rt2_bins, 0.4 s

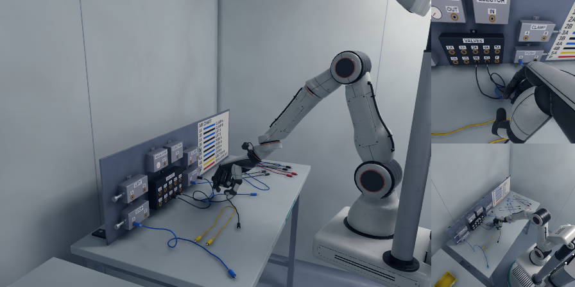R 611 108 916, 3 48 -88, 99 -15 -5, 12, tips 24 43 154, 25 91 157, 9 62 105, -14 57 94, -30 55 84. Base. Camera -178 1092 1471, 62 -74 -26, -77 -64 1

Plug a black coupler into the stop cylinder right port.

0 77 147 123 129 121 216 233 128 128 128 128 128 128 128 128 128 128 128 128 128 128 128 128 128 128
